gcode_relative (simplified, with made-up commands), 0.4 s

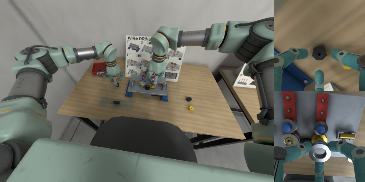R 495 -38 135, 0 0 -100, -44 -90 0, 33, tips 0 -24 146, 22 12 146, -21 12 145. L 533 224 51, 0 0 -100, 18 98 0, 47, tips 0 32 146, 27 -16 146, -27 -16 146. Base. Camera 100 11 543, 59 8 -80, 14 -99 0

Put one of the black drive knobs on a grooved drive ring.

T1 G91 G1 X0.9 Y0.4 Z-24.7 A0.0 B0.0 C0.0 S18.2
T2 G91 G1 X-0.2 Y-0.8 Z-20.7 A0.0 B-0.4 C0.0 S47.2
